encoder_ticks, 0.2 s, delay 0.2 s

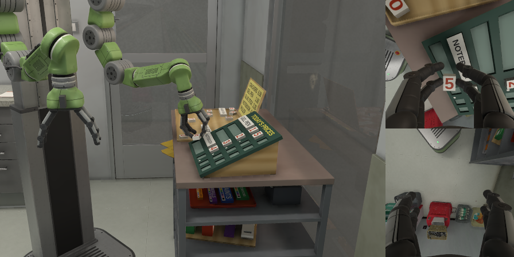R joints 4 -16 75 53 120 148 63, 494 -229 210, 0 0 -100, 61 80 0, 126, tips 18 -74 147, 18 74 147, -18 74 147, -18 -74 147. L joints 10 -20 45 77 132 111 -18, 472 317 91, 16 23 -96, 85 45 25, 22, tips 18 19 146, 18 -19 146, -18 -20 146, -18 20 147. Torso joints 847. Base. Camera 1389 -689 565, -65 69 -32, 73 69 1
2098,1871,2904,2652,3409,3733,2760,126,18,-74,147,18,74,147,-18,74,147,-18,-74,147,2161,1825,2563,2928,3555,3311,1838,22,18,19,146,18,-19,146,-18,-20,146,-18,20,147,847,0,0,2048

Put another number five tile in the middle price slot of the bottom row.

2098,1870,2904,2652,3410,3733,2760,126,18,-74,147,18,74,147,-18,74,147,-18,-74,147,2032,1881,2542,2857,3510,3206,1657,22,18,19,146,18,-19,146,-18,-15,145,-18,15,145,848,0,0,2048
